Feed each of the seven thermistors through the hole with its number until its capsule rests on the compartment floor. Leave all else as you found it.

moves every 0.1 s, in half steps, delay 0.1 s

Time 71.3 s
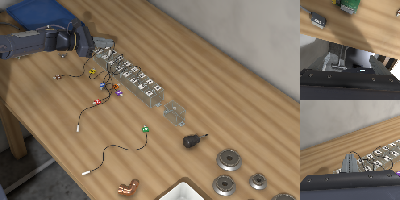C547 R468776579590531531530507405000e380721501 L358766559500600500579500439110e293689518

R498506497
R498504497
hold
hold
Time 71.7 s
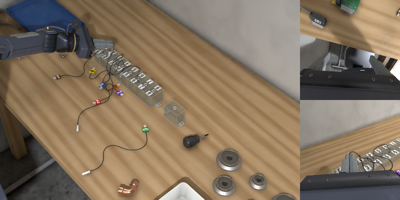C547 R468777579590531531530507405000e380722501 L358766559500600500579500439110e293689518

hold
R501504497
R497510495499500503500
R496516493499500506500
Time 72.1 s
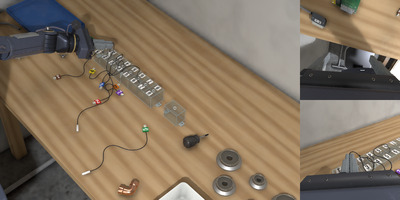C547 R468778579590531531530507405000e379722502 L358766559500600500579500439110e293689518

R495520492499500506500
R499524494498500508500
R498522497496500512500
R501514497497500511500
